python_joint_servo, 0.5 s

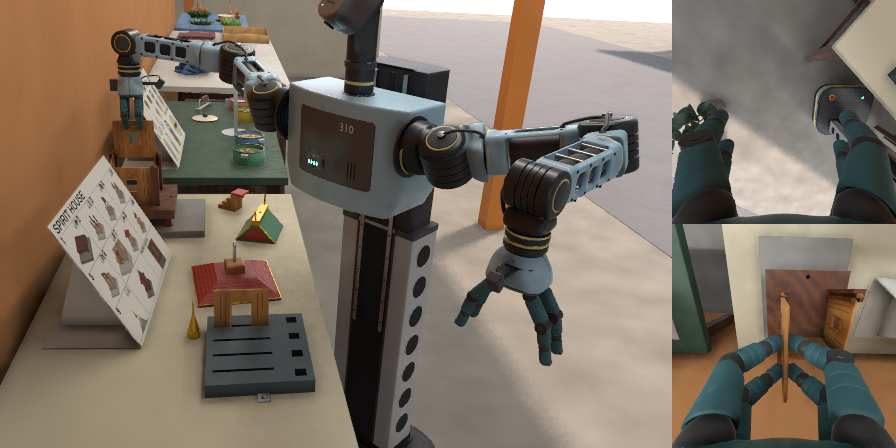R joints 71 122 -73 66 100 -95 -107, 116 -738 1012, 1 2 -100, 60 80 2, 0, tips 19 -6 130, 19 9 130, -19 8 130, -19 -7 130. L joints 56 116 -53 114 -75 89 -87, 303 504 1007, 0 0 -100, 0 -100 0, 112, tips 19 66 131, 19 -66 131, -19 -66 131, -19 66 131. Torso joints 667. Base. Camera 1068 800 1500, -71 -58 -40, -65 75 6
right.servo_j([1.237, 2.132, -1.269, 1.160, 1.748, -1.666, -1.859])
right.gripper.move(0.000)
right.move_thumb(0.019, -0.006, 0.130)
right.move_index(0.019, 0.009, 0.130)
right.move_middle(-0.019, 0.008, 0.130)
right.move_ring(-0.019, -0.007, 0.130)
left.servo_j([0.973, 2.023, -0.925, 1.991, -1.304, 1.556, -1.522])
left.gripper.move(0.112)
left.move_thumb(0.019, 0.066, 0.131)
left.move_index(0.019, -0.066, 0.131)
left.move_middle(-0.019, -0.066, 0.131)
left.move_ring(-0.019, 0.066, 0.131)
torso.move(0.667)
base.move(0.000, 0.000, 0.000)

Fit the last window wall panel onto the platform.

right.servo_j([1.317, 2.122, -1.485, 1.176, 1.779, -1.517, -1.871])
right.move_thumb(0.019, 0.022, 0.110)
right.move_index(0.019, -0.033, 0.092)
right.move_middle(-0.019, -0.033, 0.094)
right.move_ring(-0.019, 0.032, 0.096)
